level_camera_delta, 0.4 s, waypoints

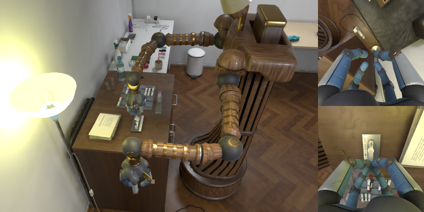R -152 1110 1171, 2 100 -1, -64 2 76, 12, tips 0 -16 177, 16 1 177, 1 16 177, -16 -1 177. L -109 1044 602, 0 100 0, 3 0 -100, 33, tips 0 26 179, 26 0 179, 0 -26 178, -27 0 179. Base. Camera 2062, 0 67 74, 100 0 0

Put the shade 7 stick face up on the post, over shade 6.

R499508492501500500488t500502499i495499497m499496498r505502498 L500500500500500500501t500500500i500500500m500500500r500500500 B500500500
